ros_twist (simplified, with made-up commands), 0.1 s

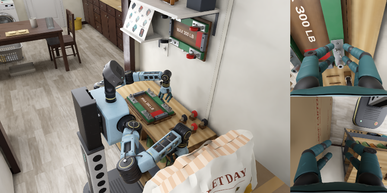R 232 -451 162, 1 0 -100, -16 99 0, 33, tips 19 -25 131, 19 25 131, -19 25 131, -19 -25 131. L 543 124 102, 1 0 -100, 99 -15 1, 19, tips 18 17 131, 19 -18 131, -19 -18 131, -19 17 131. Base. Camera -330 -1045 1129, 42 71 -57, 86 -51 1

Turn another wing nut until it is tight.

right_twist: {linear: {x: 0.000, y: 0.000, z: 0.000}, angular: {x: 0.00, y: 0.00, z: 0.00}}
right_gripper: {position: 0.033}
right_thumb: {thumb_x: 0.000, thumb_y: 0.000, thumb_z: 0.000}
right_index: {index_x: 0.000, index_y: 0.000, index_z: 0.000}
right_middle: {middle_x: 0.000, middle_y: 0.000, middle_z: 0.000}
right_ring: {ring_x: 0.000, ring_y: 0.000, ring_z: 0.000}
left_twist: {linear: {x: 0.004, y: 0.002, z: -0.056}, angular: {x: 0.00, y: 0.00, z: -0.21}}
left_gripper: {position: 0.019}
left_thumb: {thumb_x: 0.000, thumb_y: 0.000, thumb_z: 0.000}
left_index: {index_x: 0.000, index_y: 0.000, index_z: 0.000}
left_middle: {middle_x: 0.000, middle_y: 0.000, middle_z: 0.000}
left_ring: {ring_x: 0.000, ring_y: 0.000, ring_z: 0.000}
cmd_vel: {linear: {x: 0.000, y: 0.000}, angular: {z: 0.00}}
